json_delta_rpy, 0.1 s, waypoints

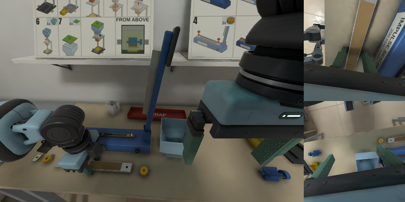R 345 -120 988, 0 0 -100, 0 100 0, 110. L 437 210 762, 1 -1 -100, 100 -6 1, 40. Base. Camera 255 0 1152, 84 0 -54, 0 -100 0

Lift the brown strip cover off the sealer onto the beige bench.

{"left": {"position": {"x": -1.0, "y": -1.0, "z": 6.0}, "rotation": {"roll": 0.0, "pitch": -0.1, "yaw": -0.1}, "grip": 0.37}}
